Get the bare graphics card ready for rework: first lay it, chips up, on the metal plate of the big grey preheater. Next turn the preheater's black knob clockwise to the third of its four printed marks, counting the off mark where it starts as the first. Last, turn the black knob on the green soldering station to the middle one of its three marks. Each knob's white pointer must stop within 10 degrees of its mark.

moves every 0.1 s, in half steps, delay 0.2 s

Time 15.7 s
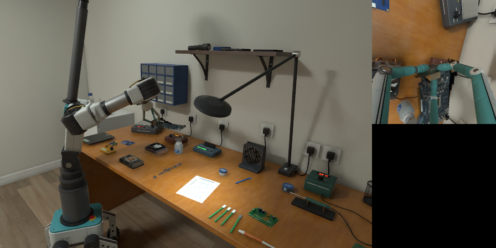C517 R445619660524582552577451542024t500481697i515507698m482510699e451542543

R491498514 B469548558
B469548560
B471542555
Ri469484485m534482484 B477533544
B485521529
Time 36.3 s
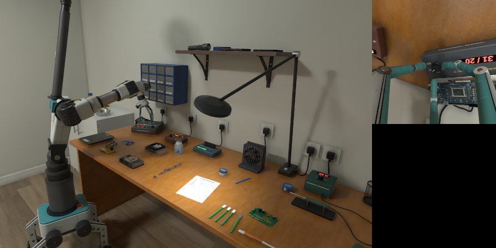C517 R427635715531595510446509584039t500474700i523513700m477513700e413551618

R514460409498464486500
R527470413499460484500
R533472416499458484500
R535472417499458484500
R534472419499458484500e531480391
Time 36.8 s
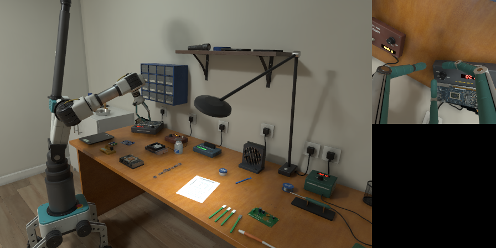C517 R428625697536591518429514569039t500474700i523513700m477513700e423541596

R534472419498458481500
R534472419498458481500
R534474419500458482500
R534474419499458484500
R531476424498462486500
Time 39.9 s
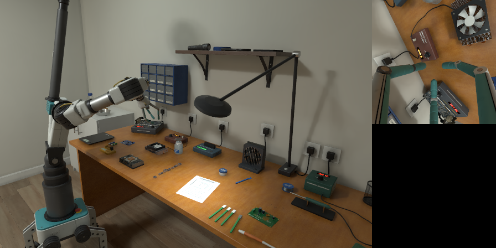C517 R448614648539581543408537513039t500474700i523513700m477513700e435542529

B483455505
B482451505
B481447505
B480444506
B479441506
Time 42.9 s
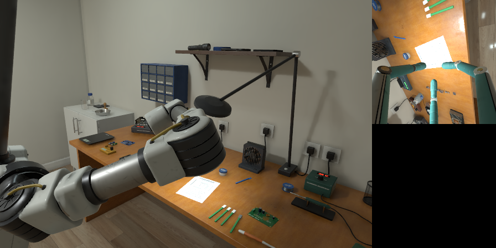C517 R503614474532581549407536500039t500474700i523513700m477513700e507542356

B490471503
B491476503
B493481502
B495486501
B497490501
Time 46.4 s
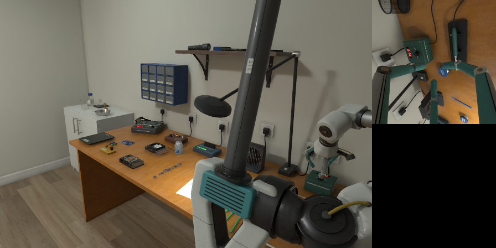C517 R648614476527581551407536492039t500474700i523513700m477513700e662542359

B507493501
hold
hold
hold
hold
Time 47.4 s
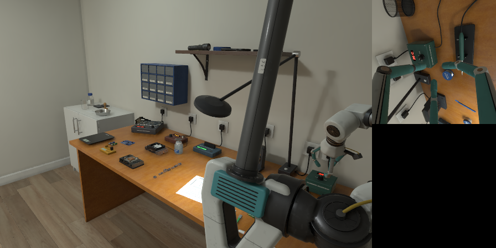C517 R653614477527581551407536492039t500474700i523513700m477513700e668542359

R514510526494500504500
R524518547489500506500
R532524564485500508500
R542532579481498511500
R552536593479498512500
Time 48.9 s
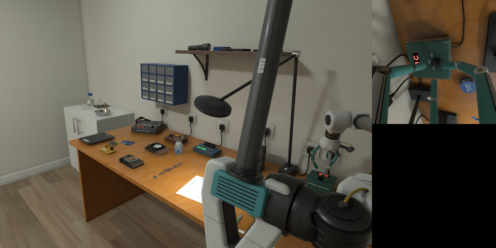C517 R673633511513595528403518483039t500474700i523513700m477513700e659559402

hold
hold
R497506501
R497514501
R496528500
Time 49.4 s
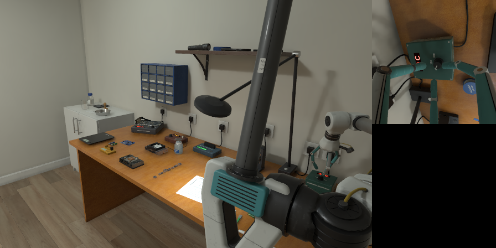C517 R673634512513595528403518483039t500474700i523513700m477513700e659560403

R495534502
R496536500
R496532500
R496524500
R496516498
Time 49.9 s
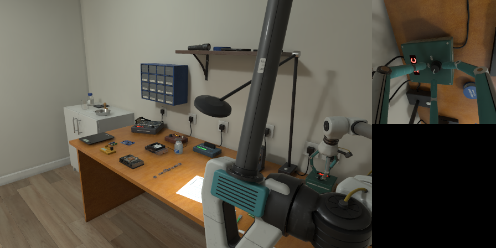C517 R673641513513595528403518483039t500474700i523513700m477513700e659563403

R498508499
hold
hold
Rt500503500i499499501m503499500
Rt500505500i497498501m505498500
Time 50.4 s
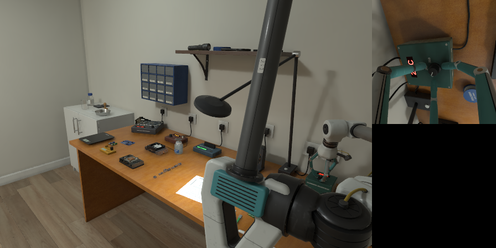C517 R673643513513595528403518483038t500474700i522513699m477513700e659564403

Rt500505500i497498501m505497500
Rt500505500i496498500m504497500
Rt500505500i496498500m504497500
Rt500505500i496498500m505497500
Rt500505500i496498500m505498500
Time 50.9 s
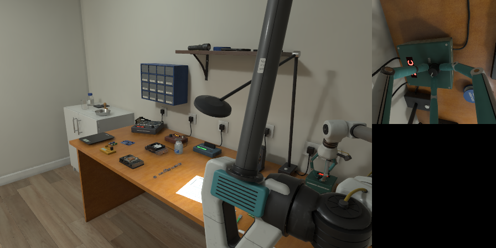C517 R673643513513595528403518483023t500482700i516509699m484509700e659564403

Rt500500499i501500500m505498500
Rt500506498i494496498m506496498
Rt500517494i481488492m519489492
Rt500522492i473485488m525485488
hold
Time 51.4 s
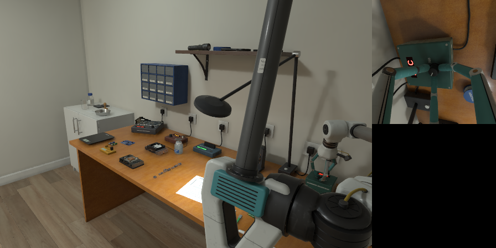C517 R673643513513595528403518483018t500484699i515509699m488507700e659564403

Ri475485489
R496498500501500498500i477486490
hold
R496498500503506499500
R496498500502514501500
R496498500503526504500
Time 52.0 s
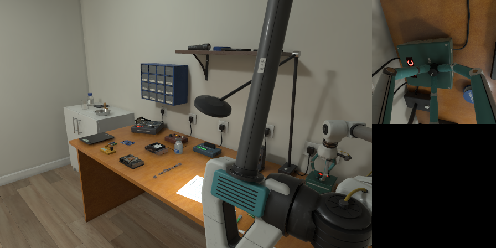C517 R673643513514595528403519483016t500484699i513508698m489507700e659564403

R496498500504534506500t500522492i475485490m526484487
R496498500506540507500
R496498500506542507500t500525490i470485487m528482485
R496498500506544505500t500528488i466484485m531479482
R496498500506544505500t500529488i465483484m532478481
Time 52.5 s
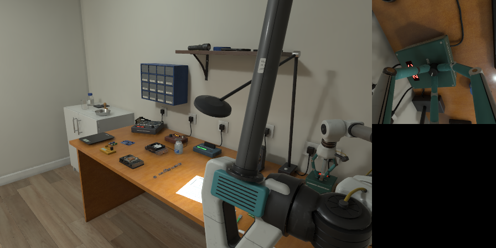C517 R673643513516595526401515506016t500484699i514506698m490507699e658563405

R496498500506544505500
R496498500506542505500
R496498500506542505500
R496498500506542505500
R496498500506542505500m534478480
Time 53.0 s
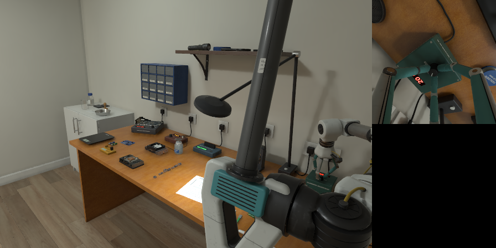C517 R673643513519595524408510537016t500485699i513507698m489507700e657562406

R496498500506542505500
R496498500506542505500
R496498500506542505500
R494498499507536503500
R494498499505528503500t500527489m535476479
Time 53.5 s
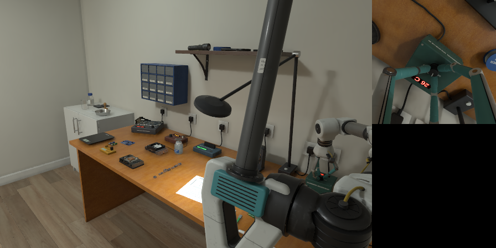C517 R673643513522595521423504563016t500486698i513508698m488507700e655561409

R496498500504518500500
hold
R496498500
hold
hold
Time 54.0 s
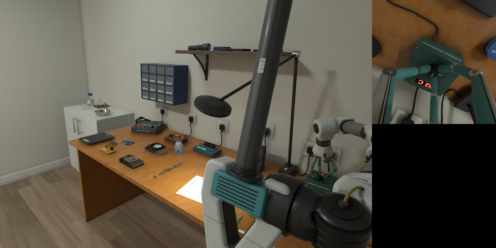C517 R673643513524595520432502573015t500486698i512508698m488507700e654560410

Rt500520493i476485490m528482485
Rt500507498i492495497m510494496
Rt500499500i501500500m499500500
Rt500499500i501501500m499500500
Rt500499500i502501500m499501500
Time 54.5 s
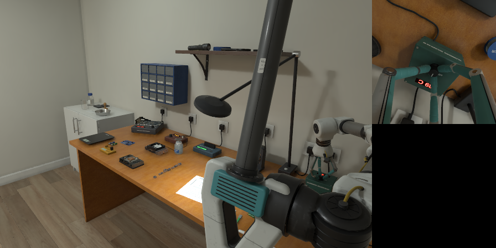C517 R673643513524595520432502573018t500485698i512509698m486508701e654560410

Rt500499500i502501500m499501500
Rt500497499i503502500m497502499
Ri502501500
Rt500498500m498501500
Rt500499501i501500501m497502500
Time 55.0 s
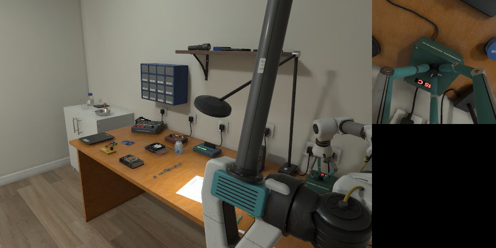C517 R673644513524595520432502573026t500481698i516511698m483509700e654560409

R498496499t500497502i504501501m497502500
R498486499
R496474498t500497501i504501501m498501500
R496456498t500496500i505502501m497502500
R494440495502500501500t500498500i502501500m499501500e496472494
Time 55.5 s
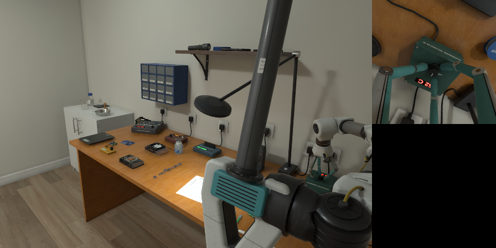C517 R673643513524595520432502573033t500477700i519512699m480512700e654560409

R487424481507498499500t500494500i506503500m495503500
R477418460514498498500t500498500i502501500m498501500
R466420440522498495500t500493500i506503500m494503500
R459428428527498495500t500498500i501501500m499501500
R456440424529496496500t500494500i506503500m494503500
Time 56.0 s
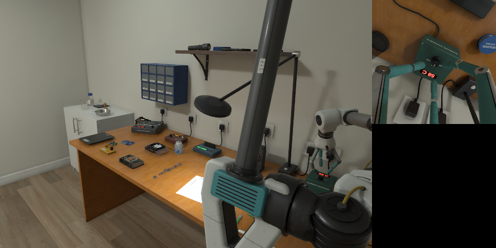C517 R670628508525593527431497572046t500470700i526515700m474515700e657549399

R457448431526496497500t500498500i502501500m498501500
R464458441521498497500t500493500i506504500m494504500
R469464452517498497500t500498500i502501500m499501500
R477474465512498497500t500494500i506503500m494503500
R481480474509498500500t500491500i508505500m492505500
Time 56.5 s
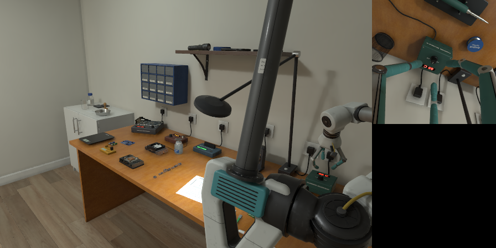C517 R663617496527586544429487570061t500463700i532518700m468518700e663541378

R487488485
hold
R495496497500500500500
hold
hold
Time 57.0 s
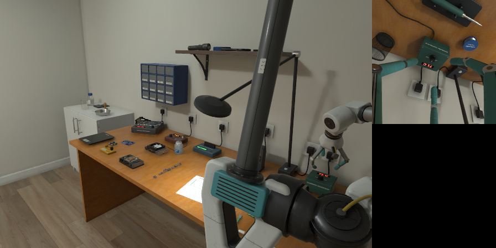C517 R661615493527584548429484568079t500454700i540523700m460523700e664540373

hold
R497498501
hold
hold
hold
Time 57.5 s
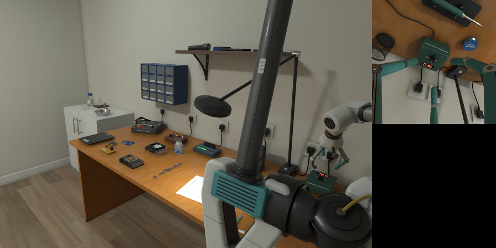C517 R661615493527584548429484569079t500454700i540523700m460523700e664540373

hold
hold
hold
hold
hold
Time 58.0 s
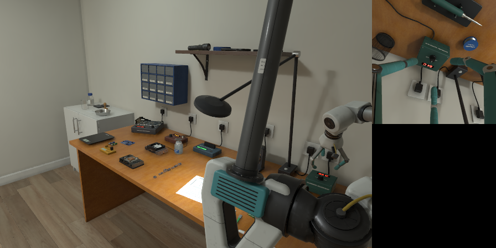C517 R661615493527584548429484568079t500454700i540523700m460523700e664540373

hold
hold
hold
hold
hold
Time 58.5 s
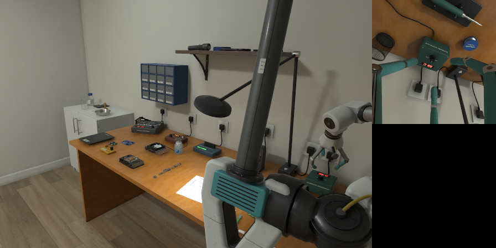C517 R661615493527584548429484568079t500454700i540523700m460523700e664540373

done
